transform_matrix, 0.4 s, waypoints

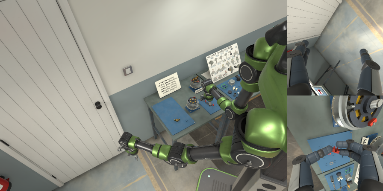R 334 -513 932, 22 -25 -94, 74 -59 33, 9, tips 0 -14 129, 12 10 129, -12 15 131. L 727 220 1018, 48 0 -88, -88 0 -48, 126, tips 0 75 145, 12 -74 147, -12 -74 147. Base. Camera 211 614 2184, 40 -58 -71, -89 -43 -15
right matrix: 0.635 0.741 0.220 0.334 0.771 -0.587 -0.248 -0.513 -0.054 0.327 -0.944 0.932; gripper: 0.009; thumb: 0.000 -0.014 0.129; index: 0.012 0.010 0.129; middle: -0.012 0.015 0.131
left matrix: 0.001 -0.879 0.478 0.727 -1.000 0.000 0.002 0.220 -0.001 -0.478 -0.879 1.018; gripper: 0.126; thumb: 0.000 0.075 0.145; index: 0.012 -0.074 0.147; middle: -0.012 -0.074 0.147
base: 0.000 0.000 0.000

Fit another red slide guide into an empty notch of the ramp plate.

right matrix: -0.196 0.975 0.102 0.366 0.975 0.205 -0.084 -0.498 -0.103 0.083 -0.991 0.947; gripper: 0.000; thumb: 0.000 -0.012 0.128; middle: -0.012 0.010 0.129
left matrix: 0.001 -0.878 0.479 0.727 -1.000 0.000 0.001 0.220 -0.001 -0.479 -0.878 1.018
